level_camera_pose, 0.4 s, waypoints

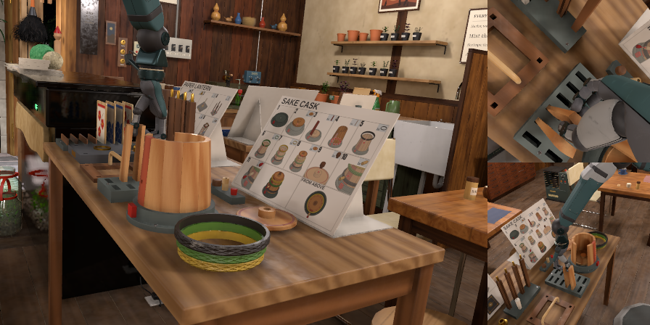R -262 174 1093, -51 80 -32, 68 60 42, 7, tips 18 53 119, 23 74 99, 5 76 104. Base. Camera 323, 2 20 98, 100 -9 0
R434543523449580468568560542007t500500500i500500500m500500500 B500500500

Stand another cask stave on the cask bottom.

R435543523449580468568560542000t502509495
